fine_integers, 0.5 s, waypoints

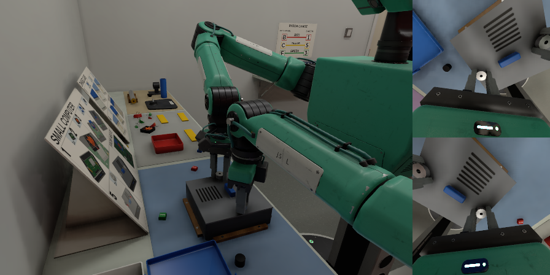R 496 -73 66, 0 1 -100, 74 -67 0, 23. L 497 63 67, 0 0 -100, -67 -74 0, 22. Base. Camera 735 456 430, -32 -86 -40, -94 34 1
49567,-7327,6609,-28661,-12738,-52,2253,49691,6280,6734,29316,-11248,-22,2198,0,0,0

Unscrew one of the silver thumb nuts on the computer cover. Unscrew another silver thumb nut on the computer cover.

49514,-7415,6584,-28714,-12611,-38,4853,49728,6275,6714,29310,-11275,-46,4898,-4,-3,0
